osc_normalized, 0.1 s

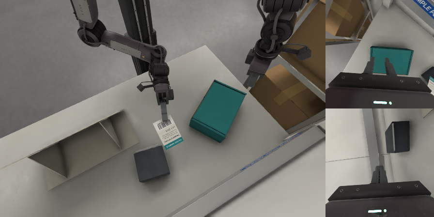R 459 -255 152, 83 -53 -17, -15 9 -98, 0. L 572 66 235, 13 4 -99, 32 -95 0, 30. Base. Camera 665 -385 734, -38 23 -90, 62 79 -6

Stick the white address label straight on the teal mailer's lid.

[0.027, 0.157, 0.008, 0.004, -0.004, 0.097, 1.00, 0.001, 0.002, -0.001, 0.000, 0.000, 0.000, 0.45, 0.000, 0.000, 0.000]
